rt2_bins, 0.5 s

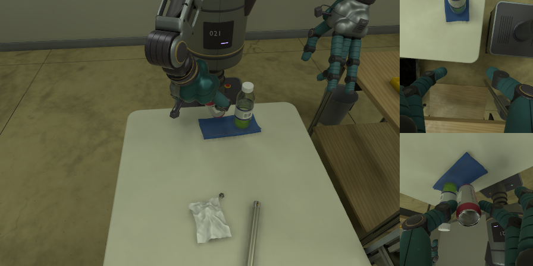R 683 -92 176, -41 35 -84, -64 -77 -1, 49, tips 0 -36 231, 37 125 232, 0 42 234, -37 125 232. L 580 306 240, 1 -26 -97, -100 -8 2, 97, tips 0 64 232, 37 -164 207, 0 -61 234, -37 -164 207. Camera 1347 -172 771, -66 4 -75, 7 100 -1

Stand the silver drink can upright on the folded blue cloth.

0 108 147 115 133 134 127 212 128 128 128 128 128 128 128 128 128 128 128 128 128 128 128 128 128 128 132 128 128 128 128 128 128 128 128 128 128 128 128
